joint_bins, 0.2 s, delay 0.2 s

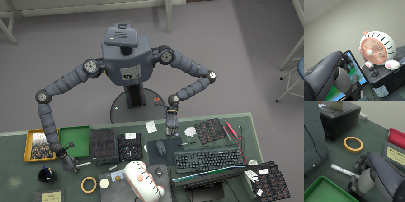R joints 71 73 -106 77 134 -24 -26, 527 -457 781, -4 34 -94, 100 5 -3, 10, tips 17 29 106, 18 65 107, 6 44 74, -10 40 66, -22 39 59. L joints 38 56 -52 134 -4 -51 74, 534 130 1021, 64 -30 -71, -70 14 -70, 11, tips 17 -29 107, 18 -65 108, 6 -43 74, -10 -41 66, -21 -39 59. Torso joints 678. Base. Camera 1017 -13 2531, -43 6 -90, 20 98 -3

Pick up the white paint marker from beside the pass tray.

129 124 121 124 141 131 117 28 128 128 128 128 128 128 128 128 128 128 128 128 128 128 128 128 128 128 128 127 128 128 28 128 128 128 128 128 128 128 128 128 128 128 128 128 128 128 129 128 128 128
